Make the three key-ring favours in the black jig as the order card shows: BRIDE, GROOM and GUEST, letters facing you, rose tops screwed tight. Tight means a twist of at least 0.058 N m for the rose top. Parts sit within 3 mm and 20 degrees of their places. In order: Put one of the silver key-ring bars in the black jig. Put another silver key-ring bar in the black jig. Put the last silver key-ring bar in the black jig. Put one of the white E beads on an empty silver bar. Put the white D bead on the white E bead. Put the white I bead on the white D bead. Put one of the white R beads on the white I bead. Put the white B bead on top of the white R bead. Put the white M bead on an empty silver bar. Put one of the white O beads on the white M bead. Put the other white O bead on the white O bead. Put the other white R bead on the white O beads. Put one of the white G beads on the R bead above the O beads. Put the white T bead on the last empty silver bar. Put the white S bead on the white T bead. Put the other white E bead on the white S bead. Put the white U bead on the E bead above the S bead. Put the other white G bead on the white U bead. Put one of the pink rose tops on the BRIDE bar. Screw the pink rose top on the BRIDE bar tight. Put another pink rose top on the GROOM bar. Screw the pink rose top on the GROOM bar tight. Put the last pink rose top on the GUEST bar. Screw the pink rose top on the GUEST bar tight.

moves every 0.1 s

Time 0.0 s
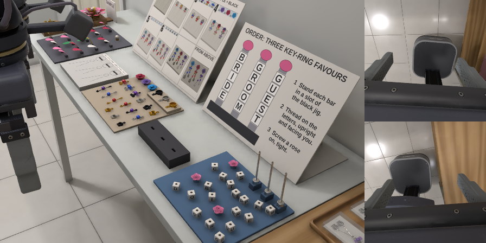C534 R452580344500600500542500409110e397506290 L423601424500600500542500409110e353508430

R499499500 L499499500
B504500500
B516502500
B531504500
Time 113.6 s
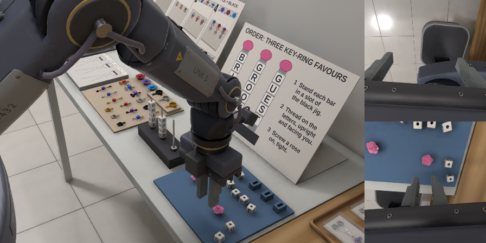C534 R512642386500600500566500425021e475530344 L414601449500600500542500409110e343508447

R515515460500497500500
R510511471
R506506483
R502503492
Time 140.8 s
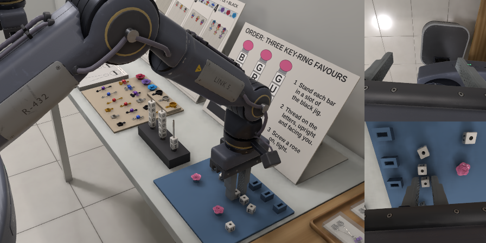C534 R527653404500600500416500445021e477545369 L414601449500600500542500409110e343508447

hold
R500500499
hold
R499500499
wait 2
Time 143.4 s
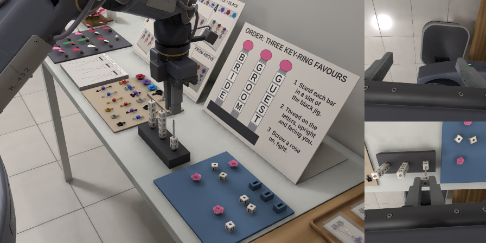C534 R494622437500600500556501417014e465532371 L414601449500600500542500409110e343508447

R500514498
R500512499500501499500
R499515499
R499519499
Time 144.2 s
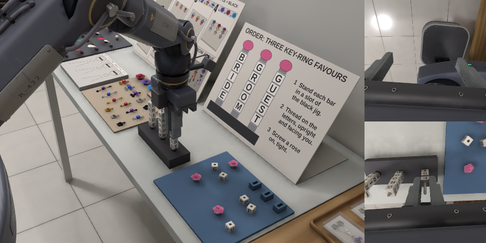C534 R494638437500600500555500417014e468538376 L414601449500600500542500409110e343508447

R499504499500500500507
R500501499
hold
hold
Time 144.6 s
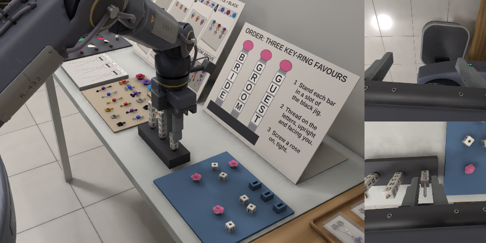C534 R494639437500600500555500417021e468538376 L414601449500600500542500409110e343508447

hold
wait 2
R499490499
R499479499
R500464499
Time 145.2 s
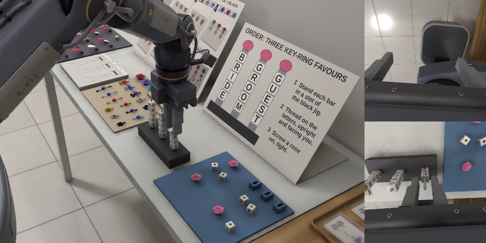C534 R494633437500600500555500417021e467536375 L414601449500600500542500409110e343508447

R501455496
R507466483
R514484469500501500500
R519504460
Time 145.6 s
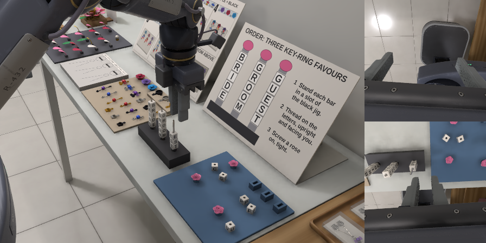C534 R499622428500600500554500416021e466529367 L414601449500600500542500409110e343508447

R521517457500501500500
R521523457500501500500
R521523456500502500500
R521523457500502500500
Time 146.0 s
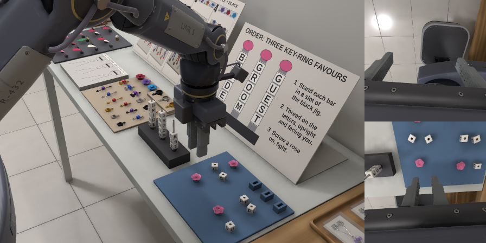C534 R508631410500600500553500415021e471529357 L414601449500600500542500409110e343508447

R521523457500502500500
R521522457
R520522458500501500500
R519521460
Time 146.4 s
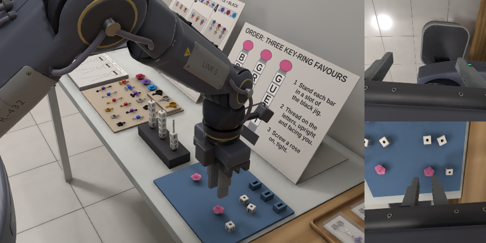C534 R518641392500600500551500414021e476532348 L414601449500600500542500409110e343508447

R516519465500501500500e512511481
R512513475
R507508484500501499500
R502502493
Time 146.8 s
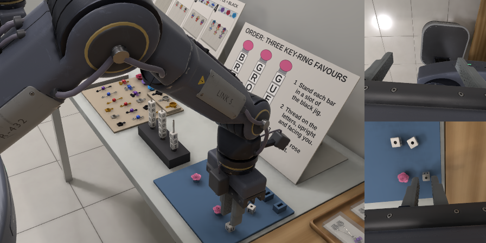C534 R522647382500600500550500413021e480535342 L414601449500600500542500409110e343508447

R500500497
hold
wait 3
R499499501
hold
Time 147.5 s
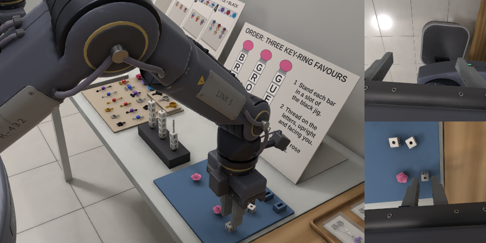C534 R522647382500600500550500413021e480535342 L414601449500600500542500409110e343508447

hold
hold
R499506500
R499512500
R499514499500500501500
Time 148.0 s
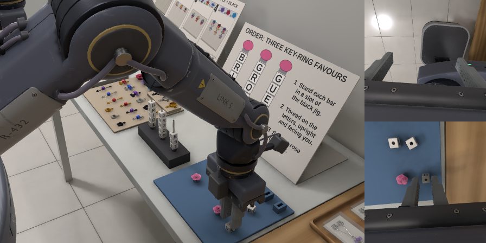C534 R522650382500600500550500413021e481537343 L414601449500600500542500409110e343508447

R499511499
R499506499
hold
hold
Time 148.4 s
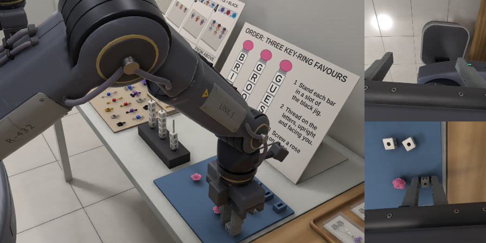C534 R522653382500600500550501413021e482539344 L414601449500600500542500409110e343508447

R499499500500500500487
hold
hold
hold
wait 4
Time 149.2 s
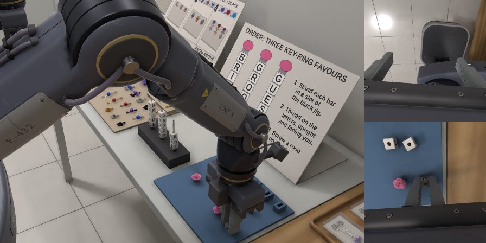C534 R522653382499600500550501413014e482539344 L414601449500600500542500409110e343508447

R499491500
R498480502500500499500
R495467510
R490458518500499500500
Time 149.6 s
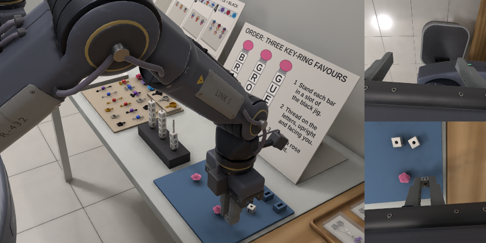C534 R521645384500600500550500413014e479534343 L414601449500600500542500409110e343508447

R485459528
R481467536500499500500
R478477541499499500500
R477482545500498500500
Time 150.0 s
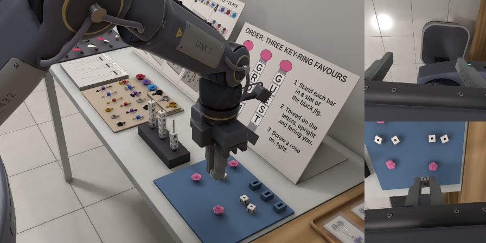C534 R515632396500600500551500414014e472528349 L414601449500600500542500409110e343508447

R476486547
R476489546500499500500
R476489546500498500500
R476489545
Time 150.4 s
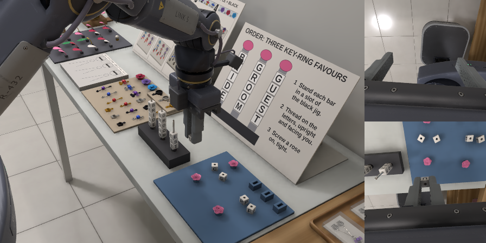C534 R504625419500600500554500416014e468528361 L414601449500600500542500409110e343508447

R477490542
R480491538501499500500
R486493526
R491496515500499500500
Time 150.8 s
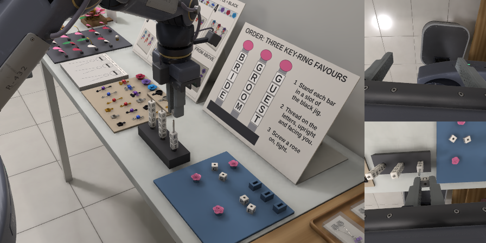C534 R495622435500600500555500416014e465531371 L414601449500600500542500409110e343508447

R495498507
hold
hold
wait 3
R500499498
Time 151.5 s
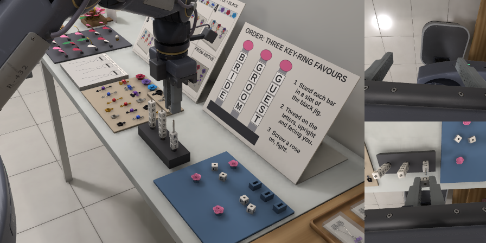C534 R494621437500600500555500417014e464531372 L414601449500600500542500409110e343508447

hold
R500499498
hold
hold
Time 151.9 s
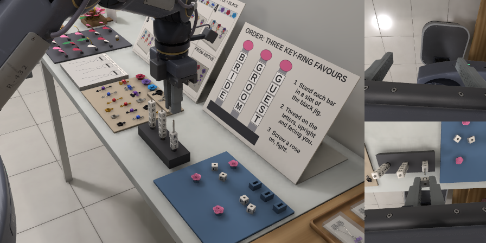C534 R494621437500600500555500417014e464531372 L414601449500600500542500409110e343508447

R500506499
R500512499
R500513499
R500511499
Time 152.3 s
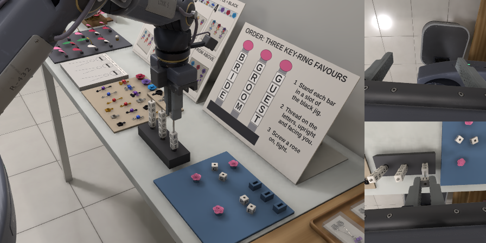C534 R495625437500600500555500417014e465533373 L414601449500600500542500409110e343508447

R500513499e507507501
R500515499e507508502
R499515499
R499514499
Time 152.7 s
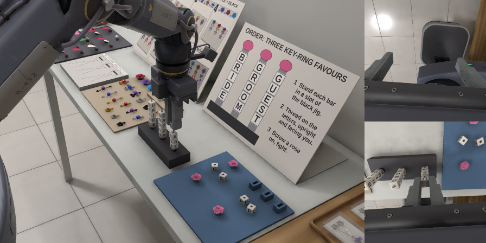C534 R495633437500600500555500417014e467535374 L414601449500600500542500409110e343508447

R499510499
R499506499500500500515
R500503499500500500507
hold
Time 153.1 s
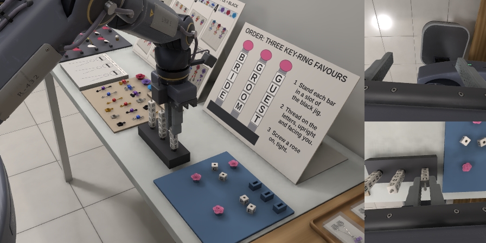C534 R495635437500600500555500417014e468537375 L414601449500600500542500409110e343508447

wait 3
R499499499
hold
hold
R499491499
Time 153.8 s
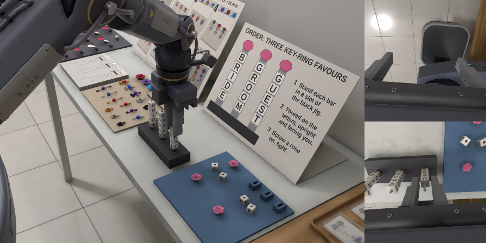C534 R495635437500600500555500417021e468537375 L414601449500600500542500409110e343508447

R499482499
R500469499501500500500
R503464497501499500500
R514484489500494500500
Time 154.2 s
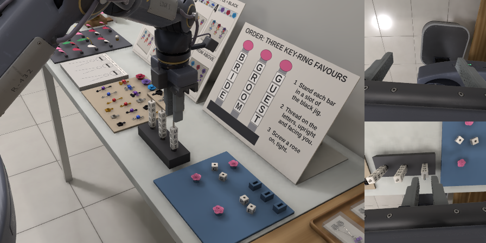C534 R495624437500600501556500417021e466532372 L414601449500600500542500409110e343508447

R525511480500490500500
R531527476500488500500
R530529476500488500500
R530529477500488500500
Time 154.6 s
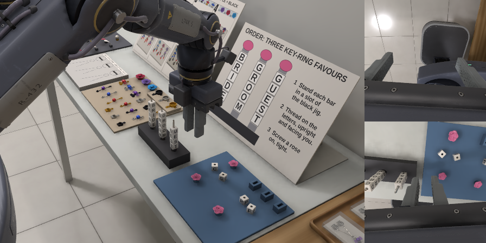C534 R507633428500600500569500427021e473537367 L414601449500600500542500409110e343508447

R529529478500489500500
R527527479500490500500
R522522482500491499500
R516515487500493499500
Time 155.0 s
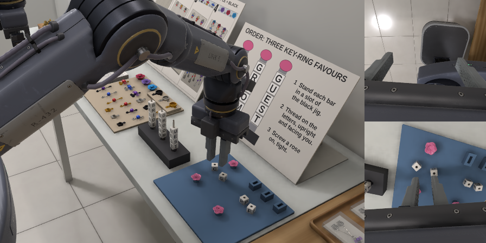C534 R519644419500600500579500439021e480546364 L414601449500600500542500409110e343508447

R509508493500496500500
R504504496
hold
hold
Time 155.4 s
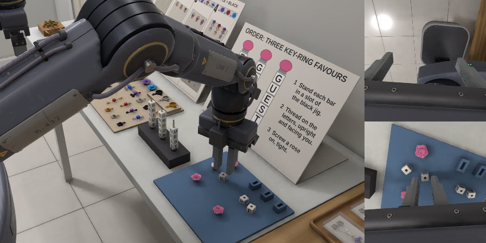C534 R522647417499600500581501442021e482548363 L414601449500600500542500409110e343508447

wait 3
R499499500
hold
R499499500
hold
hold
R499506499
R499512499
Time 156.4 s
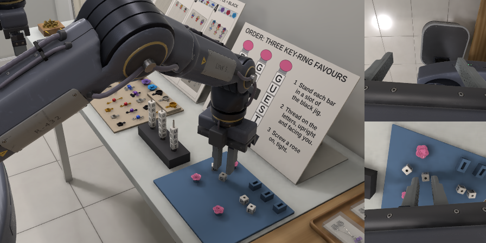C534 R522648418500600500581500442021e482548363 L414601449500600500542500409110e343508447

R499514499
R499511499
R499505499
R499501499
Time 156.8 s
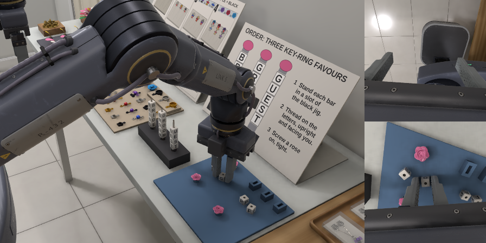C534 R521653417500600500581500442021e483551364 L414601449500600500542500409110e343508447

hold
R499500500500500500487
hold
hold
R500499499
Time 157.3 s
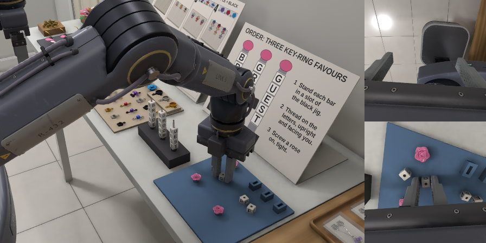C534 R521653418500600500581500442014e483551364 L414601449500600500542500409110e343508447

hold
hold
hold
hold
R498491500
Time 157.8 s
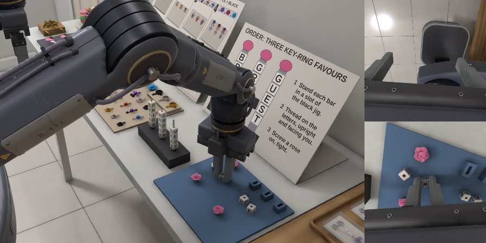C534 R522653418500600500581500442014e483551364 L414601449500600500542500409110e343508447

R497480501
R492467504500502499500
R486458509500505499500
R478457515500507500500
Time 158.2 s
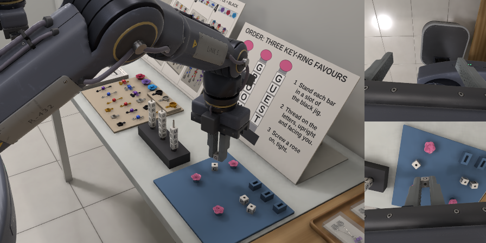C534 R518640420501600500579500439014e479543363 L414601449500600500542500409110e343508447

R472463519500509501500
R467470522500511501500
R464474525500512500500
R465479524500511500500e484489511
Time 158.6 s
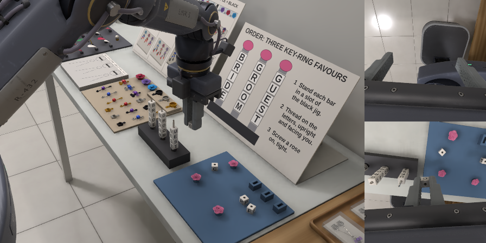C534 R503625431500600500567500426014e470534367 L414601449500600500542500409110e343508447

R468483521500510500500
R478490514500507500500
R486494509500504500500
R493497504
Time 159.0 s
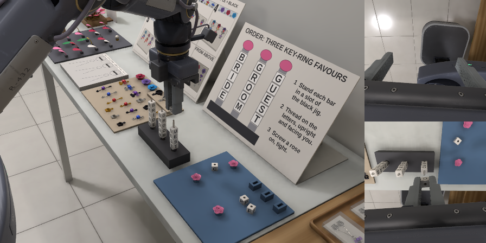C534 R494621437500600500560500420014e465531371 L414601449500600500542500409110e343508447

hold
hold
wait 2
R500505499500501500500
R501511499
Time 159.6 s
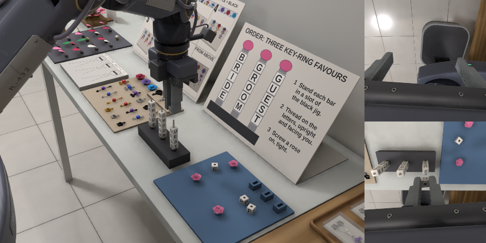C534 R494622437500600500560500420014e465532371 L414601449500600500542500409110e343508447

R501514499
R500512499501500500500
R499512499
R499512499
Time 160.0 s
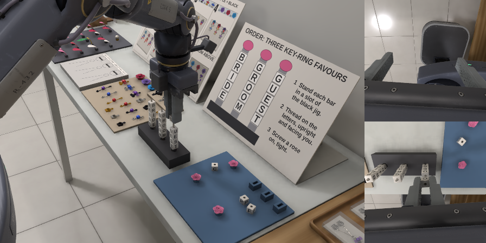C534 R495628437500600500559500420014e467534373 L414601449500600500542500409110e343508447

R500510499
R500507499500500500518
hold
R499501498
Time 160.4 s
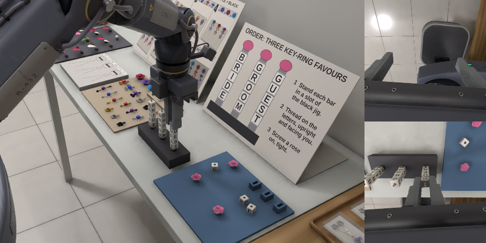C534 R495632437500600500559500420014e467535374 L414601449500600500542500409110e343508447

hold
hold
R500499499
hold
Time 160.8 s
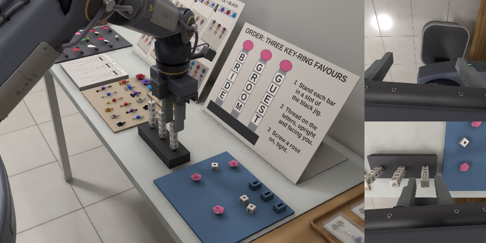C534 R495632437500600500559500420032e467535374 L414601449500600500542500409110e343508447

hold
R499490499
R500481497500497500500
R506478489500485500500
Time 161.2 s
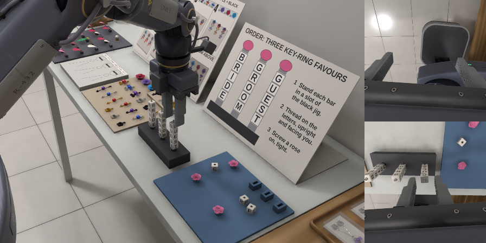C534 R495627436500600500563500422032e467534372 L414601449500600500542500409110e343508447

R512482478500471500500
R516494470500460500500
R518507466500455500500
R518522467500456500500
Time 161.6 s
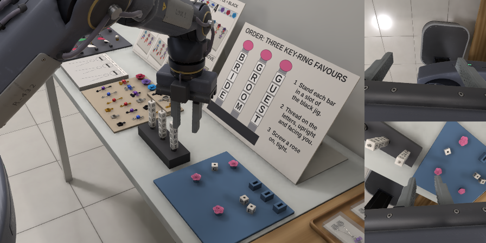C534 R501625425500600500593500464032e472532361 L414601449500600500542500409110e343508447

R516532471500461500500
R510538480500472500500
R505538488500484500500
R502530494500492499500
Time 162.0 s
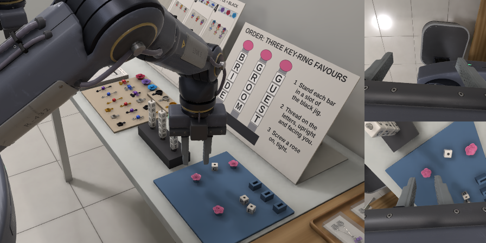C534 R507643416499600500600501508032e479539357 L414601449500600500542500409110e343508447

R501518497
R499507499
hold
hold
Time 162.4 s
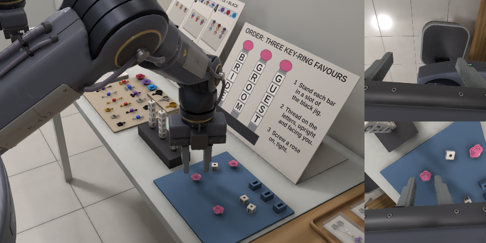C534 R507646416500600500600500509032e480541358 L414601449500600500542500409110e343508447

R500507500
R500514500
R500516500
R500513500
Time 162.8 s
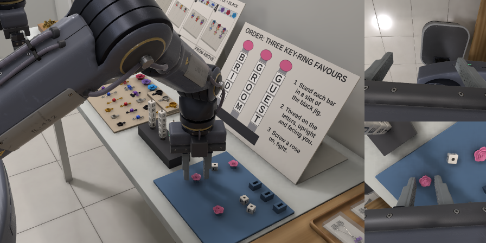C534 R507652416500600500600500508032e482544359 L414601449500600500542500409110e343508447

R499507499
R499502499
hold
R500499499500500500469
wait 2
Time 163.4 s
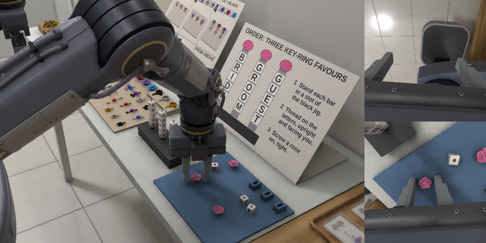C534 R507653416500600500600500508032e482545360 L414601449500600500542500409110e343508447

hold
hold
hold
hold
hold
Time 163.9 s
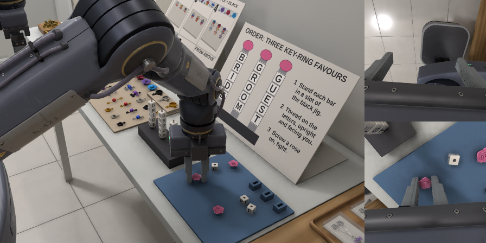C534 R507653416500600500600500508021e482545360 L414601449500600500542500409110e343508447

R499491500
R499480500
R498465501500497500500e495486489
R497454503500492501500
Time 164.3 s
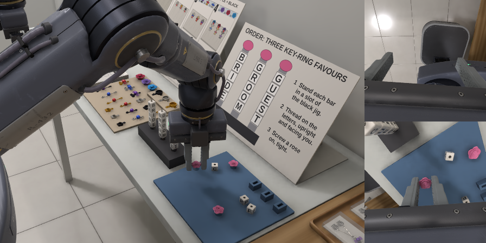C534 R507642417500600500599500512021e480541357 L414601449500600500542500409110e343508447

R493452509500481501500
R489455517500468500500
R487466521500459500500
R486476523500454500500
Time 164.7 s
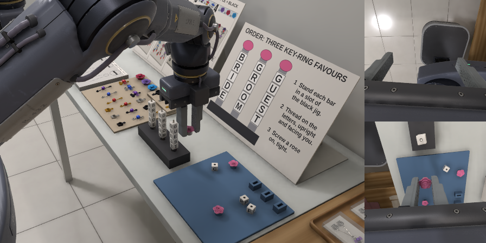C534 R503626423500600500586500551021e478536355 L414601449500600500542500409110e343508447

R484485524500452500500
R484490524501452500500
R484494525501452500500
R485496524500452499500
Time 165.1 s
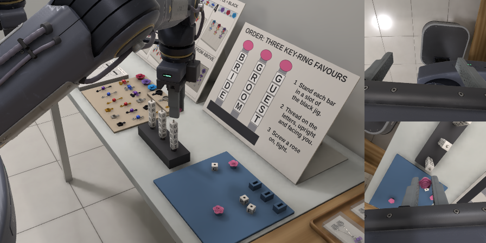C534 R495621435499600500522500598021e478540361 L414601449500600500542500409110e343508447

R485498524500453499500
R485499524501453500500
R484500524501453500500
R484500524501451500500
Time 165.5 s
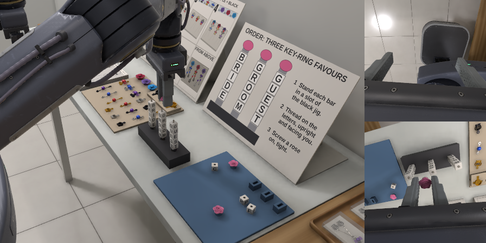C534 R490621445500600500461500592021e478545369 L414601449500600500542500409110e343508447

R485499524500451500500e498517520
R485499524500452500500e496517521
R486500522501456499500e494513521
R487499519501463499500e494511517
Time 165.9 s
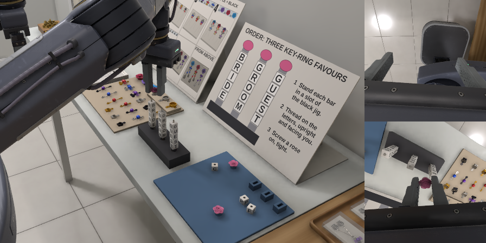C534 R483621456500600500408500539021e476552378 L414601449500600500542500409110e343508447

R491499512500474500500e497511511
R493500507500483500500e506523506
R497499503501491500500e513533502
hold
